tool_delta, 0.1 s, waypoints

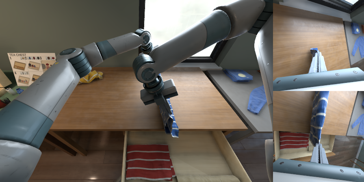R 148 404 264, 47 88 -2, 88 -47 0, 2. L 147 404 611, 46 87 19, 89 -47 0, 3. Base. Head 0 45. Camera 1432, 0 71 70, 100 0 0

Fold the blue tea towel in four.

R501453519500497499498 L498452519501497500497 B500501500 E500495
